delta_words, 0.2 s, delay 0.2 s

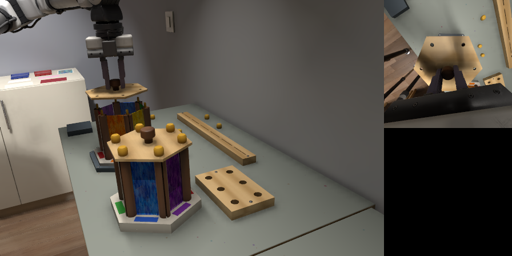R -210 185 840, -1 100 0, 99 1 17, 26. Base. Camera 388, -2 35 93, 100 5 0

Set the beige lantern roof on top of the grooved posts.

R right 11 down 21 near 12 cw 2 close 13 B500500500
